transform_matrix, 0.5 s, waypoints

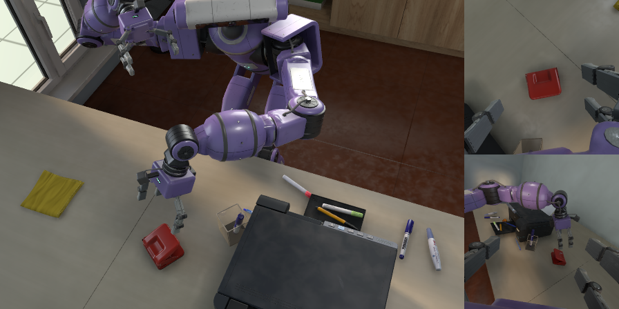R 448 -117 380, 61 74 -27, 78 -62 4, 128. L 795 54 171, 35 -22 -91, -53 -85 0, 128. Camera 1275 546 1211, -55 -30 -78, -40 91 -7
right matrix: 0.140 0.780 0.609 0.448 0.239 -0.624 0.744 -0.117 0.961 0.042 -0.274 0.380; gripper: 0.128
left matrix: 0.771 -0.531 0.351 0.795 -0.482 -0.847 -0.224 0.054 0.417 0.003 -0.909 0.171; gripper: 0.128

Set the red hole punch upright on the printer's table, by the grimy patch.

done
